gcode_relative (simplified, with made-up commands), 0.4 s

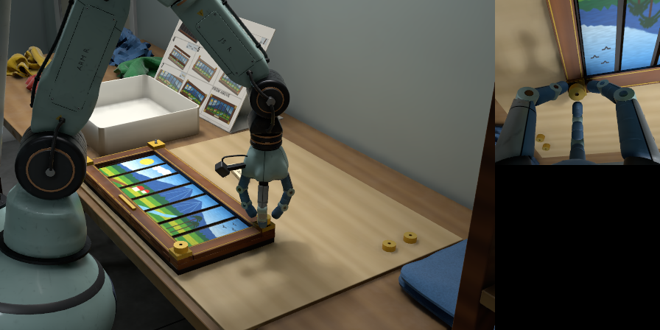R 321 -142 869, 0 0 -100, 63 78 0, 35, tips 0 -25 146, 22 13 147, -22 13 146. Base. Camera -397 -1140 1561, 51 75 -43, 83 -55 2

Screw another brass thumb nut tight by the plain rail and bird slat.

G91 G1 X0.0 Y0.0 Z0.0 A0.1 B0.0 C51.5 S33.5
M100 (thumb) 0.0 2.4 -0.1
M100 (index) -2.4 -1.5 -0.5
M100 (middle) 2.1 -1.3 -0.3
